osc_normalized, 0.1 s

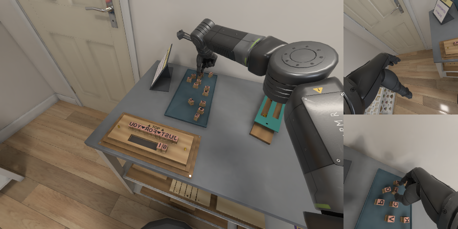R 763 -297 49, 0 0 -100, 72 -70 0, 15, tips 15 25 124, 15 68 125, 6 43 74, -10 40 66, -22 39 59. L 385 334 276, 0 0 -100, -100 0 0, 96, tips 15 12 123, 21 -106 124, 4 -106 125, -13 -107 122, -28 -104 102. Base. Head -12 35. Camera 199 -17 405, 64 -17 -75, -20 -98 5

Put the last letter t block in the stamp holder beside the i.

[0.002, -0.001, -0.023, 0.000, 0.000, 0.000, 0.71, -0.003, -0.007, 0.006, 0.000, 0.000, 0.000, 0.000, 0.000, 0.000, 0.000, 0.000, 0.000, 0.000, 0.000, 0.000, 0.000, 0.000, 0.000, 0.000, 0.000, 0.000, -1.00, 0.000, 0.000, 0.000, 0.000, 0.000, 0.000, 0.000, 0.000, 0.000, 0.000, 0.000, 0.000, 0.000, 0.000, 0.000, 0.000, 0.000, 0.000, 0.000, 0.000]
